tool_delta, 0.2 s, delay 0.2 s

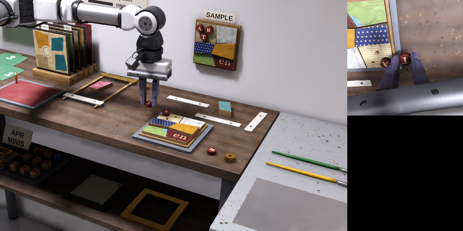R -43 529 1154, 1 100 -1, -96 1 27, 21. Camera 592, 2 44 90, 100 -5 0

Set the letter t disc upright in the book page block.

R512444507500499518479
